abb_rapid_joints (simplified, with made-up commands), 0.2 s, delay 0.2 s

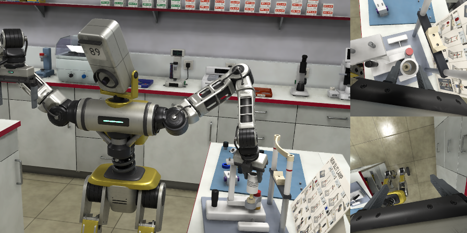R joints -5 132 43 103 -39 106 -140, 301 -269 483, 0 0 -100, 0 -100 0, 110. L joints 34 134 -64 127 -82 82 159, 89 523 211, -47 18 -87, 37 93 -1, 41. Torso joints 414. Base. Camera 1549 432 846, -95 -13 -28, -15 99 4
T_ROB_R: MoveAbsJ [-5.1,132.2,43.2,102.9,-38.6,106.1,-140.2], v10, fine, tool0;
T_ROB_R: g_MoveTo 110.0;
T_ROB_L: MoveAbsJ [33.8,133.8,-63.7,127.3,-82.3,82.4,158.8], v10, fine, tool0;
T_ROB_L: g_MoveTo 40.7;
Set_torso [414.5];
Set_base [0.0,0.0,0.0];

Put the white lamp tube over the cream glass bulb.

T_ROB_L: MoveAbsJ [33.1,132.1,-65.6,127.5,-84.5,80.3,160.2], v60, fine, tool0;
T_ROB_L: g_MoveTo 30.8;
Set_base [-0.2,0.0,0.0];
